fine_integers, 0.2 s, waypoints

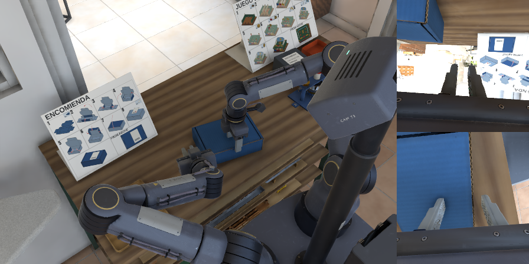R 440 -107 79, 0 0 -100, -96 27 0, 60. L 461 68 141, 87 -25 -43, 27 96 -1, 16. Base. Camera -222 480 1150, 55 -36 -76, -59 -81 -3
43996,-10738,7916,-19013,24986,39,5988,46130,6847,14067,2742,20006,-1810,1605,0,0,0

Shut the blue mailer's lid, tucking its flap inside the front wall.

43962,-10685,7452,-19026,24994,70,5971,46139,6838,14078,2742,20003,-1808,1605,4,6,1
